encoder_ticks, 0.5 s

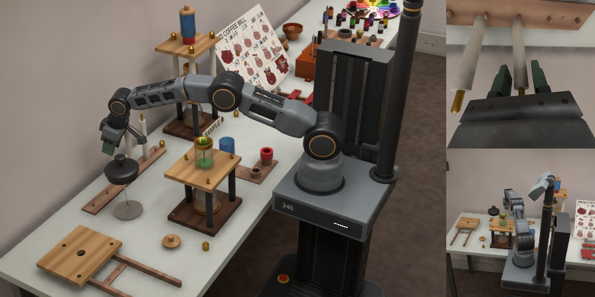R joints 70 60 47 -2 53 4, 287 -645 973, 9 -33 -94, 96 28 0, 38. Torso joints 524. Base. Camera 1388 480 2006, -70 -44 -57, -51 86 -3
2848,2728,2587,2030,2652,2095,38,524,0,0,2048

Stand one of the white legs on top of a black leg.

2849,2726,2592,2036,2645,2092,2,524,0,0,2048
